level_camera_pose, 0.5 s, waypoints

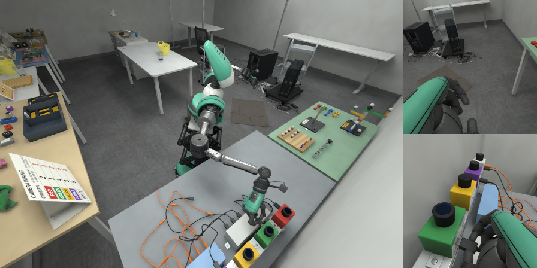R 270 781 282, 28 86 -42, -83 0 -56, 6, tips 17 32 106, 18 61 108, 6 45 63, -10 43 56, -22 42 51. L 550 758 1507, 41 88 -26, -54 0 -84, 14, tips 17 -27 107, 17 -68 108, 6 -43 74, -10 -40 66, -21 -39 59. Base. Camera 1748, 2 68 74, 100 -2 0
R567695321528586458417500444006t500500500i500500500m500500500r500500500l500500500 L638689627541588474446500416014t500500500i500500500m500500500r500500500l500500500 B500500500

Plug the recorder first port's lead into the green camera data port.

R568695319528586458417500444000t503521488i506478485l501499501 L638689627541588474446500416013
